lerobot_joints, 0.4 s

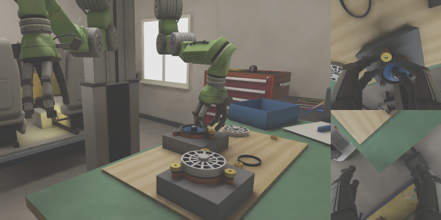R joints 53 -24 95 47 128 148 109, 357 -502 235, 15 2 -99, 78 -61 11, 126, tips 18 -74 147, 18 74 147, -18 74 147, -18 -74 147. L joints -29 5 71 15 45 -126 138, 473 -22 102, -16 8 -98, -44 -90 0, 28, tips 18 22 146, 18 -22 146, -18 -22 146, -18 22 146. Torso joints 767. Base. Camera 907 -726 351, -65 72 -23, 74 67 1
{"right_j1.pos": 52.5, "right_j2.pos": -24.2, "right_j3.pos": 94.6, "right_j4.pos": 46.9, "right_j5.pos": 128.3, "right_j6.pos": 147.9, "right_j7.pos": 108.6, "right_grip.pos": 100, "right_thumb_x.pos": 18.4, "right_thumb_y.pos": -73.8, "right_thumb_z.pos": 146.7, "right_index_x.pos": 18.4, "right_index_y.pos": 73.7, "right_index_z.pos": 146.7, "right_middle_x.pos": -18.4, "right_middle_y.pos": 73.7, "right_middle_z.pos": 146.7, "right_ring_x.pos": -18.4, "right_ring_y.pos": -73.7, "right_ring_z.pos": 146.7, "left_j1.pos": -29.0, "left_j2.pos": 5.3, "left_j3.pos": 70.8, "left_j4.pos": 14.9, "left_j5.pos": 45.0, "left_j6.pos": -126.4, "left_j7.pos": 137.7, "left_grip.pos": 22, "left_thumb_x.pos": 18.3, "left_thumb_y.pos": 22.2, "left_thumb_z.pos": 146.4, "left_index_x.pos": 18.4, "left_index_y.pos": -22.0, "left_index_z.pos": 146.3, "left_middle_x.pos": -18.4, "left_middle_y.pos": -22.2, "left_middle_z.pos": 146.5, "left_ring_x.pos": -18.4, "left_ring_y.pos": 21.7, "left_ring_z.pos": 146.5, "t1.pos": 767.2, "forward.pos": 0.0, "left.pos": 0.0, "turn_left.pos": 0.0}

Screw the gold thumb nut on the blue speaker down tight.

{"right_j1.pos": 52.5, "right_j2.pos": -24.2, "right_j3.pos": 94.6, "right_j4.pos": 46.9, "right_j5.pos": 128.3, "right_j6.pos": 147.9, "right_j7.pos": 108.6, "right_grip.pos": 100, "right_thumb_x.pos": 18.4, "right_thumb_y.pos": -73.8, "right_thumb_z.pos": 146.7, "right_index_x.pos": 18.4, "right_index_y.pos": 73.6, "right_index_z.pos": 146.7, "right_middle_x.pos": -18.4, "right_middle_y.pos": 73.6, "right_middle_z.pos": 146.7, "right_ring_x.pos": -18.4, "right_ring_y.pos": -73.6, "right_ring_z.pos": 146.7, "left_j1.pos": -29.1, "left_j2.pos": 4.8, "left_j3.pos": 70.7, "left_j4.pos": 15.5, "left_j5.pos": 44.5, "left_j6.pos": -125.7, "left_j7.pos": 137.4, "left_grip.pos": 14, "left_thumb_x.pos": 18.3, "left_thumb_y.pos": 15.3, "left_thumb_z.pos": 146.4, "left_index_x.pos": 18.4, "left_index_y.pos": -16.6, "left_index_z.pos": 146.3, "left_middle_x.pos": -18.4, "left_middle_y.pos": -15.7, "left_middle_z.pos": 146.5, "left_ring_x.pos": -18.4, "left_ring_y.pos": 15.2, "left_ring_z.pos": 146.5, "t1.pos": 767.2, "forward.pos": 0.0, "left.pos": 0.0, "turn_left.pos": 0.0}
